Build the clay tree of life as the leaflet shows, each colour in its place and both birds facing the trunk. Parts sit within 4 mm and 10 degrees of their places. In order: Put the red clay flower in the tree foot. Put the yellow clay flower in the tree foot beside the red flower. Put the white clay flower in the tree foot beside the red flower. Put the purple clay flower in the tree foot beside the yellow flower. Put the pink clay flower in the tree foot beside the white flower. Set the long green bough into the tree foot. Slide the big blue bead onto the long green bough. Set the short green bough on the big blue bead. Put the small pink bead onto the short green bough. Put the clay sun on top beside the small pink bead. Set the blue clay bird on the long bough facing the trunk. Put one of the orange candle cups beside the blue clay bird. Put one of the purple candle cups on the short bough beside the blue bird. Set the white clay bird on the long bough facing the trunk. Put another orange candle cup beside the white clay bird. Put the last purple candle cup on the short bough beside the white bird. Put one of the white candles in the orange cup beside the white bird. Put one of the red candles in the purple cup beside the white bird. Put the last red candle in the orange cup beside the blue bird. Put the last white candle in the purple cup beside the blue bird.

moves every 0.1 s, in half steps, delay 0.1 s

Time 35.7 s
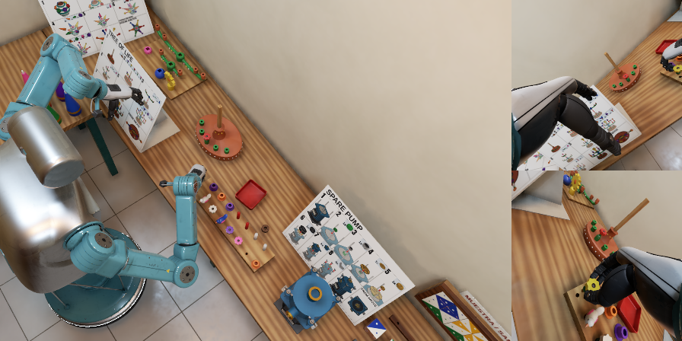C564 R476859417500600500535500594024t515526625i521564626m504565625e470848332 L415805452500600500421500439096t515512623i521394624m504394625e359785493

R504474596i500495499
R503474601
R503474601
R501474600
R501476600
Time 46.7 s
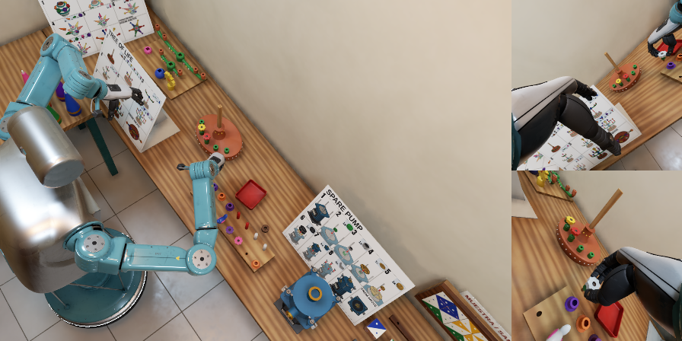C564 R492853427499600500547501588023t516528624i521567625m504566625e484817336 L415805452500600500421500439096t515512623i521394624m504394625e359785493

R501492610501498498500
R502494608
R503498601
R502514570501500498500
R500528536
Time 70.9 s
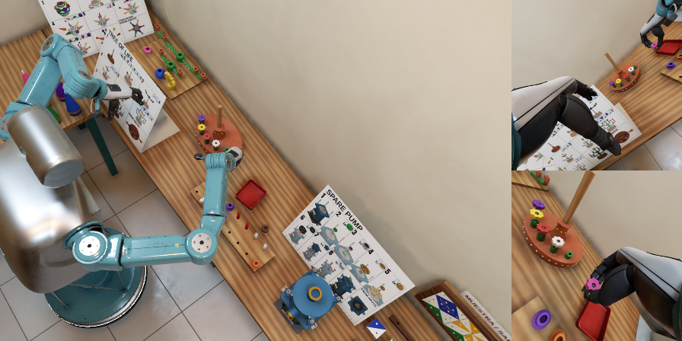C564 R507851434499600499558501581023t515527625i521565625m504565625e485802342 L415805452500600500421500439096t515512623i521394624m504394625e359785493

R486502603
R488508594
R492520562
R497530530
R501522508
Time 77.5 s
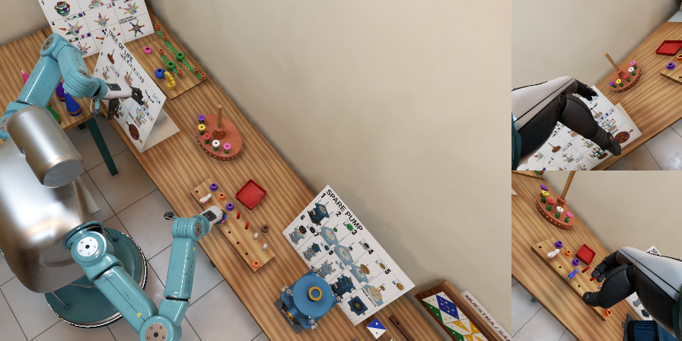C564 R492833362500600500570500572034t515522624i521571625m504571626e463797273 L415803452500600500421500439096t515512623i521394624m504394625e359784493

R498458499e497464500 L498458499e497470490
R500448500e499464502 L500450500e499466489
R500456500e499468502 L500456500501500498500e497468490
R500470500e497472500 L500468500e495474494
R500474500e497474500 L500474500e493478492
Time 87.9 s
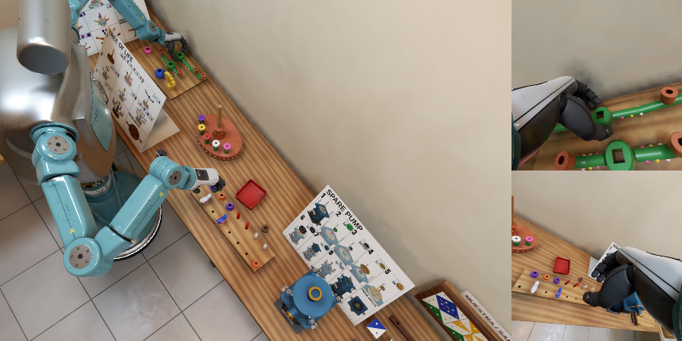C564 R487793376500600500595500530034t515522624i521571625m504571626e420763313 L447875578527595482445500416050t515486624i521421625m504420625e377773572

L500514500
hold
L500500500
Lt500497500i500503500m500503500
Lt500495500i500505500m500505500
Lt500495500i500505500m500505500
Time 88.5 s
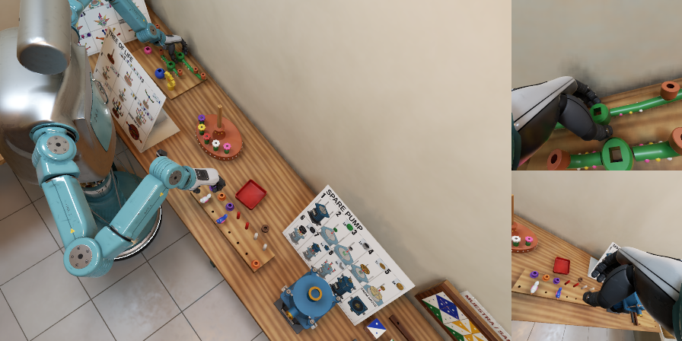C564 R487793376500600500595500530034t515522624i521571625m504571626e420763313 L447877578527595482445500416043t515483624i521425625m504424625e377775572

Lt500496500i500505500m500505500
Lt500496500i500505500m500505500
Li500505500m500505500
Lt499500500i500502500m500505500
Lt500496499i500503499m500501499
Lt501486497i500509498m500504498
Lt502476494i499514496m500506497
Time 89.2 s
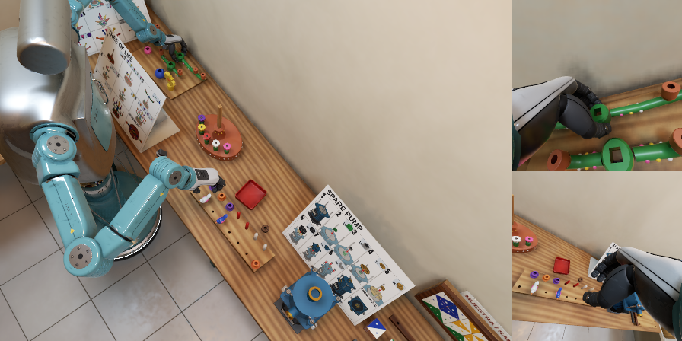C564 R487793376500600500595500530034t515522624i521571625m504571626e420763313 L447877578527595482445500416032t515478624i521431625m504430625e377775572

Lt502474493i499516495m500508497
Li499517495m500509497
hold
Lt501482496i500512498m501507499
Lt501483496i500511498m501506499
L500496502
L500478502
L500452500t501481496i499512497m500507498
L501424494t502479495i499514496m500508498
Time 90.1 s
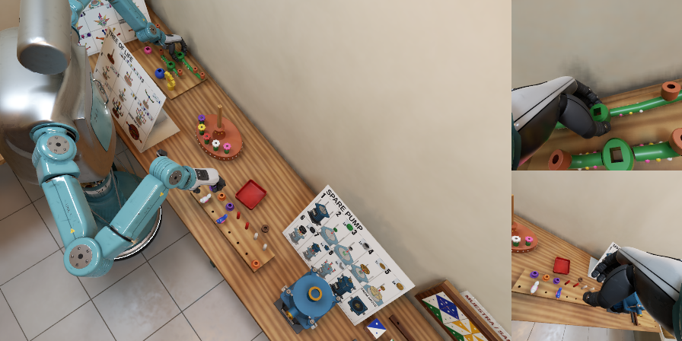C564 R487793376500600500595500530034t515522624i521571625m504571626e420763313 L447874578527595482445500416033t515478624i522431626m504430625e375772573

L504402487t502481496i499512497m500507498
L511396473t502479494i499514496m500508497
L516402458t502476493i499516495m500509497
L521412441t502475493
L525420429
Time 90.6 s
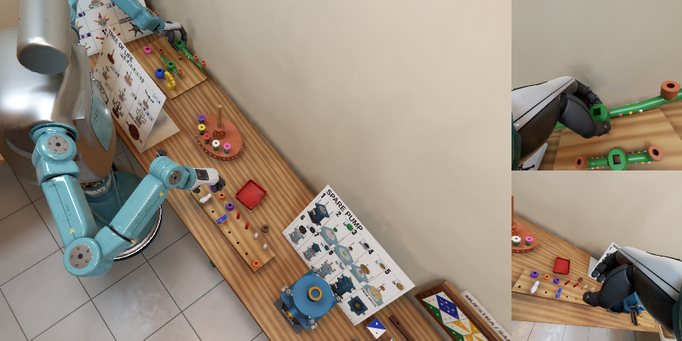C564 R487793376500600500595500530034t515522624i521571625m504571626e420763313 L450849571528595483446500416032t515478624i522431625m504430625e364763575

L528428422
L531434418
L531436416e549490499
L531438414
L533438415
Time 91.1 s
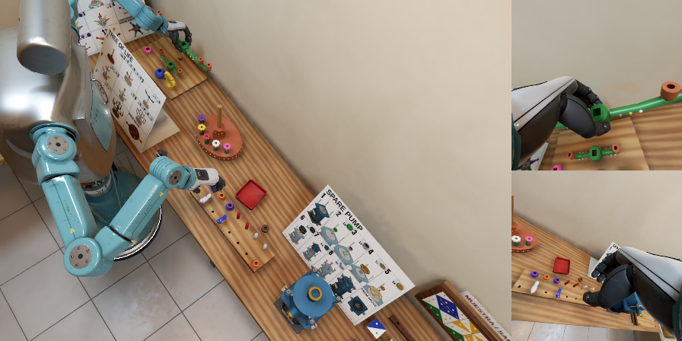C564 R487793376500600500595500530034t515522624i521571625m504571626e420763313 L458829548528594483446501416032t515478624i522431625m504430625e374761575

L531442414
L536446413
L538450409
L541458406e600482461
L545464406e602480449
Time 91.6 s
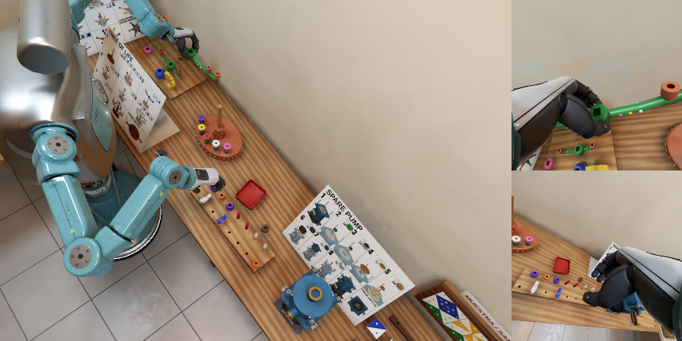C564 R487793376500600500595500530034t515522624i521571625m504571626e420763313 L468815524527595482446500416032t515478624i522431625m504430625e398758568

L547472405e600484440
L548478403e593490435
L550486403e589496424
L551490405e579498423
L551494405e572500415
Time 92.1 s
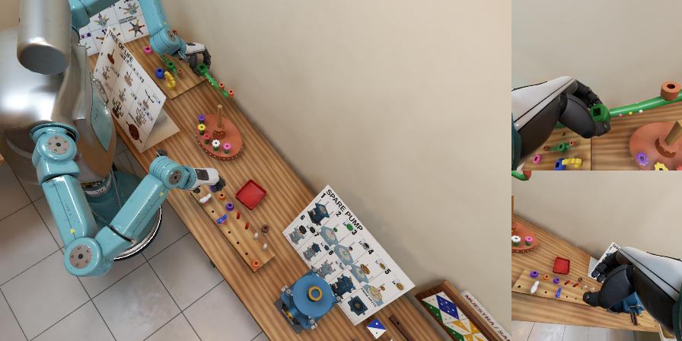C564 R487793376500600500595500530034t515522624i521571625m504571626e420763313 L482810498527595483446500416032t515478624i522431625m504430625e423755550

L554496404e564502412
L553498406e554504412
L548504415t504475493m501509497e543506416
L530516442
L515528472
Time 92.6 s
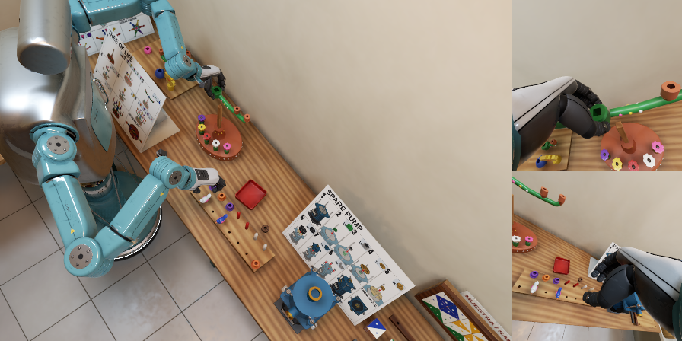C564 R487793376500600500595500530034t515522624i521571625m504571626e420763313 L494811476527595482445500416032t516478624i522431625m504430625e436757528

L505522493
hold
hold
hold
hold
hold
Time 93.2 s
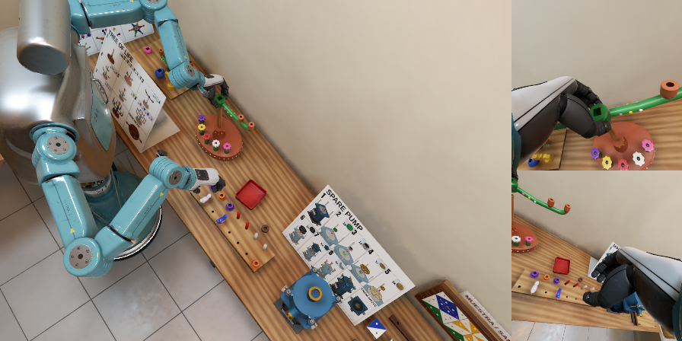C564 R487793376500600500595500530034t515522624i521571625m504571626e420763313 L495815475527595482445500416032t516478624i522431625m504430625e437759526

hold
L502506500502500502500
L504514501503500505500
L502518500503500505500
L502516500
hold
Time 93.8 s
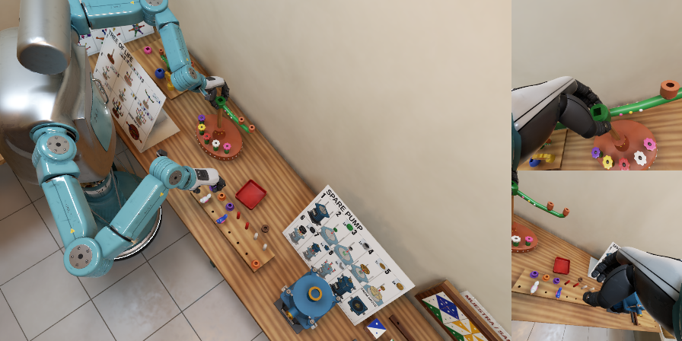C564 R487793376500600500595500530034t515522624i521571625m504571626e420763313 L496818475525596484445500416032t516478624i522431625m504430625e437761525

hold
Lt501475492
hold
L500500500
L498504500
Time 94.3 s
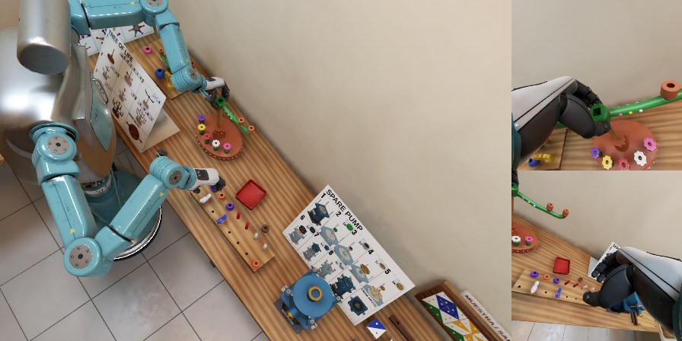C564 R487793376500600500595500530034t515522624i521571625m504571626e420763313 L496818475525595484445500416032t515478624i522431625m504430625e437761525

L498508500
L498508500
L500506500
L500504500
hold
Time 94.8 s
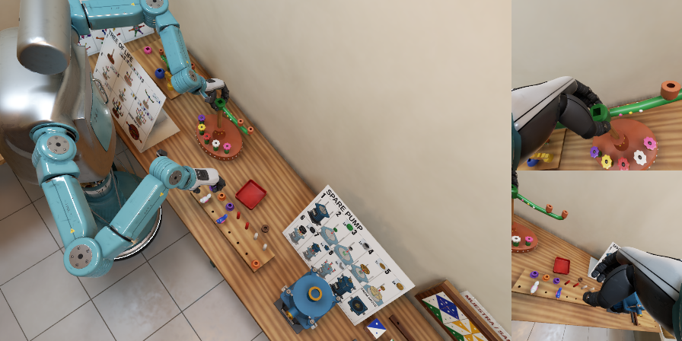C564 R487793376500600500595500530034t515522624i521571625m504571626e420763313 L496821475525596484445500416032t515478624i522431625m504430625e437762525

hold
hold
L500516500
L500538500e501516494
L500556500e502524490
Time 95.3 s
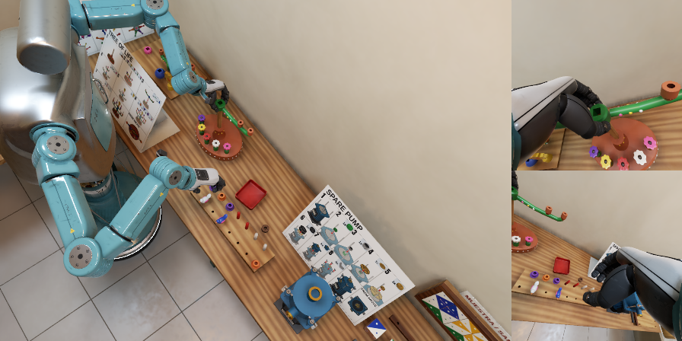C564 R487793376500600500595500530034t515522624i521571625m504571626e420763313 L496825475525596484446500416032t515478624i522431625m504430625e437764524

L500564500e500532490
L500568502500498500500e498538487
L498568502e498538486
L498568500t503475493i498516495
L500566500
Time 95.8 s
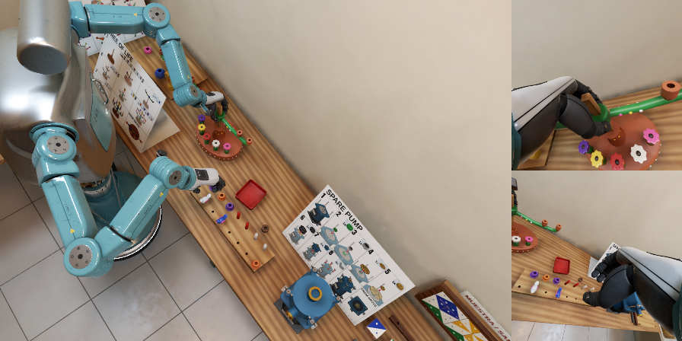C564 R487793376500600500595500530034t515522624i521571625m504571626e420763313 L496845474525596484446500416032t516478624i521431625m504430625e437774521

L500558502
L498548500500498500500
L498534500
L500522500
L500510502
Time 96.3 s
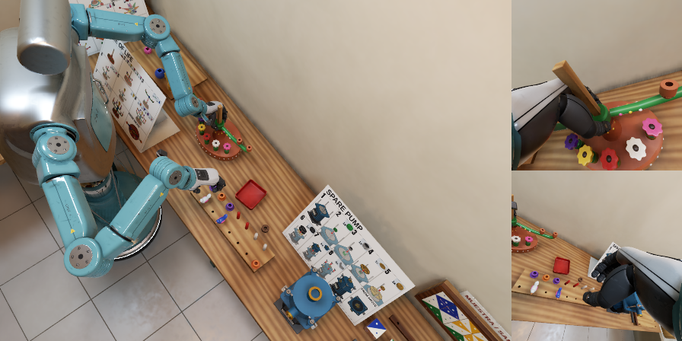C564 R487793376500600500595500530034t515522624i521571625m504571626e420763313 L496855475525596485447500415032t516478624i520431625m504430625e436781518

hold
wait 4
L500500500500504500500
L500502500500506500500t501481495i500512497m501506498e501492504
L500500500500506500500t500493499i500504499m500502499
L500500500t500501500i500499500m500499500
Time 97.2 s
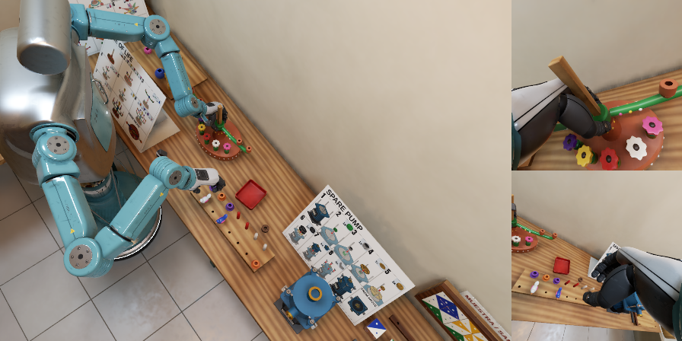C564 R487793376500600500595500530034t515522624i521571625m504571626e420763313 L496855475525596484445500417032t516478624i521431625m504430625e436780518

Lt500501500i499499500m500499500
Lt500502500i499498500m500498500
Lt500502500i500498500m500498500
Lt500505500i500494500m500494500
Li501494500m500494500
Lt499503500
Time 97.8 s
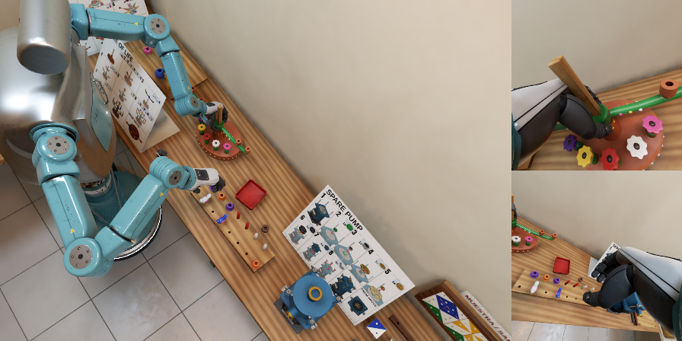C564 R487793376500600500595500530034t515522624i521571625m504571626e420763313 L496855475524596484444500417046t516485624i521423625m504423625e436780519

hold
hold
hold
L500478500
L500454500
L500426500
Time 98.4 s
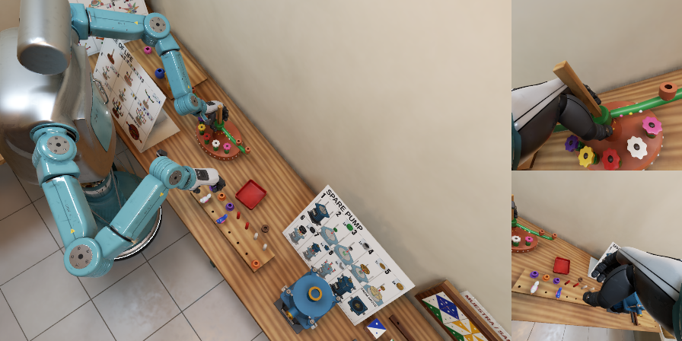C564 R487793376500600500595500530034t515522624i521571625m504571626e420763313 L496850475525596484444500417048t515485624i521422625m504422625e436778520

L500406500e507444519
L497396506500502502500e503436527
L491398515500506502500t500502500i500497500m500498500e497438538
L479416539498514502500t500504500i500496500m500496500e480446568
L467436563497524504500i500496500e459454596
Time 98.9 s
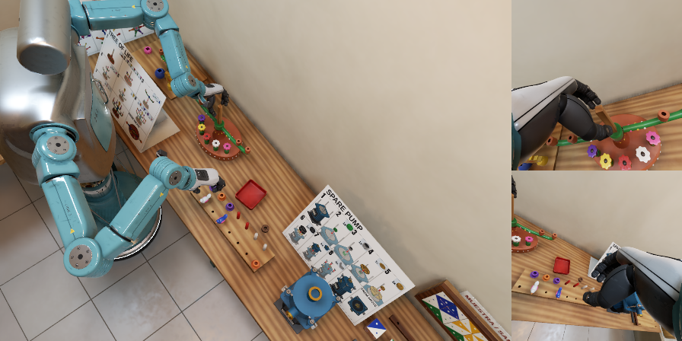C564 R487793376500600500595500530034t515522624i521571625m504571626e420763313 L493825478523596482440500420051t515487624i521420625m504420625e435763530

L457462582495532503500e435468614
L452486589495536503500e419482616
L449500591495536503500e406490607
L448504588495536505500e398490596
L446508588497536506500
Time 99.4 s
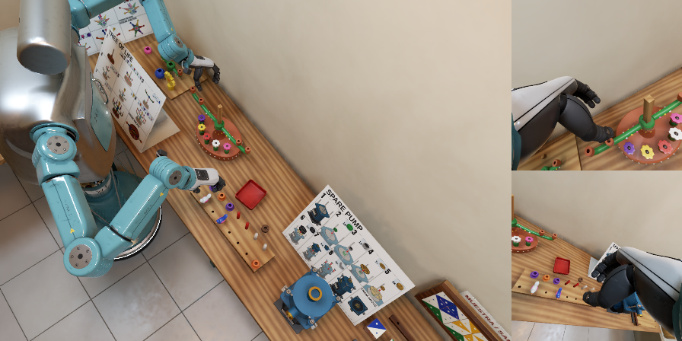C564 R487793376500600500595500530034t515522624i521571625m504571626e420763313 L478821503512595472416494446056t515489624i521418625m504418625e412757559

L444512586497536506500
L441516583495536503500
L437520580495536503500
L433528578497536506500
L434532574497536506500
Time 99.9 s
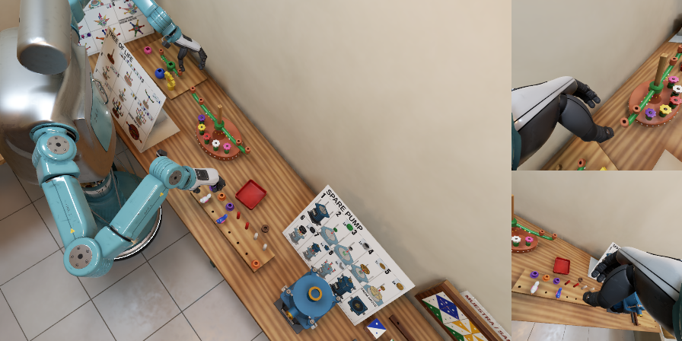C564 R487793376500600500595500530034t515522624i521571625m504571626e420763313 L461826525498594467403490477056t515489624i521418625m504418625e382758573

L431538569497536506500
L428542564499536506500
L426544562499536504500
L426546560499534504500
L427550558499534506500
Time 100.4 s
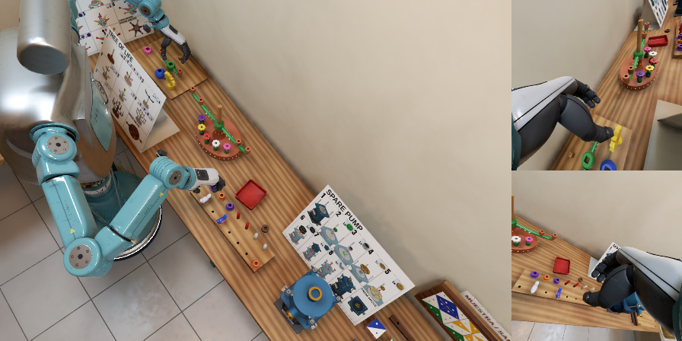C564 R487793376500600500595500530034t515522624i521571625m504571626e420763313 L441838541484593468401486508056t515489624i521418625m504418625e362760575

L431554555499532506500
L441564546499528504500
L453576536500522502500
L470582523500516502500
L483582513
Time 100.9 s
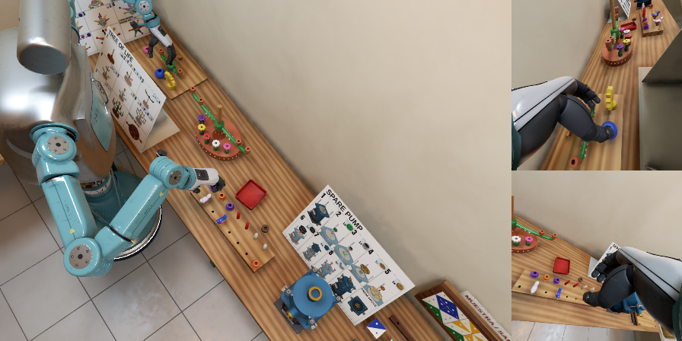C564 R487793376500600500595500530034t515522624i521571625m504571626e420763313 L428855551475592471405483527056t515489624i521418625m504418625e362762575

L495568505502504500500
L498550502
L500526500
hold
hold
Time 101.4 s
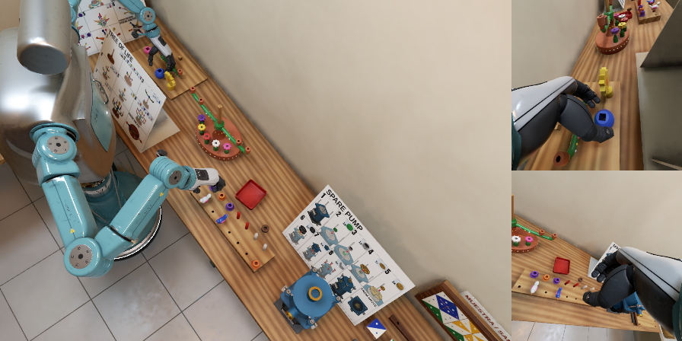C564 R487793376500600500595500530034t515522624i521571625m504571626e420763313 L427866552475593472406483529056t515489624i521418625m504418625e369766574

hold
L500500500
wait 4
L500512498
L500524498
L502532498
L502536498
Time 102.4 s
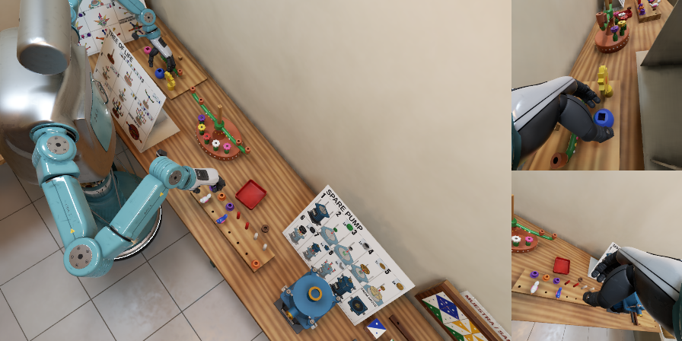C564 R487793376500600500595500530034t515522624i521571625m504571626e420763313 L427869551474593472406483529056t515489624i521418625m504418625e371768574

L500534500
L500526500
L500514500
L500504500500500500500
hold
